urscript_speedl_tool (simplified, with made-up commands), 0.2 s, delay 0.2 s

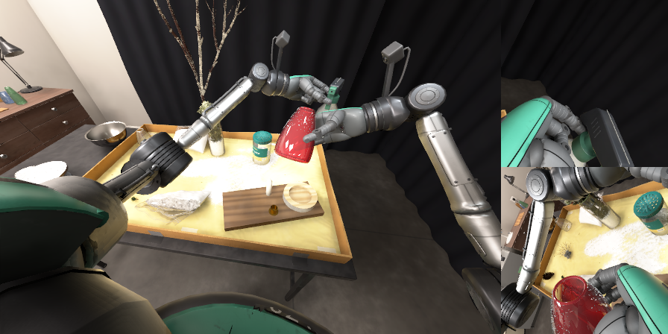R 104 210 314, -88 21 -43, -30 46 84, 68, tips 15 6 124, 21 87 125, 4 91 125, -12 88 122, -28 85 109. L 234 197 498, 81 28 -51, -51 -7 -86, 40, tips 15 -8 124, 14 -82 125, 6 -45 65, -10 -42 58, -22 -41 52. Base. Head 20 44. Camera 592, 0 70 72, 100 0 0

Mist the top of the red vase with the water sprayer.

right: speedl(in_tool([-0.008, 0.021, 0.135, 0.41, 0.32, -0.39]), a=5)
right: rq_move(113)
right: set_thumb([0.000, 0.000, 0.000])
right: set_index([0.000, 0.000, 0.000])
right: set_middle([0.000, 0.000, 0.000])
right: set_ring([0.000, 0.000, 0.000])
right: set_little([0.000, 0.000, 0.000])
left: speedl(in_tool([-0.008, 0.100, 0.055, -0.43, -0.02, 0.18]), a=5)
left: rq_move(189)
left: set_thumb([0.000, 0.000, 0.000])
left: set_index([0.000, 0.000, 0.000])
left: set_middle([0.000, 0.000, 0.000])
left: set_ring([0.000, 0.000, 0.000])
left: set_little([0.000, 0.000, 0.000])
set_base([0.000, 0.000, 0.00])
set_head([0.00, 0.00])
